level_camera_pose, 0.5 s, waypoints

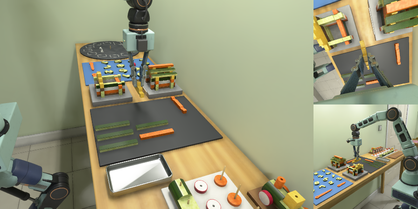R -53 338 708, 0 100 0, 94 0 35, 14. Base. Camera 448, 3 53 85, 100 -5 0
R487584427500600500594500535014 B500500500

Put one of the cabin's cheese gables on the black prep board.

R498596417501600499593500536010
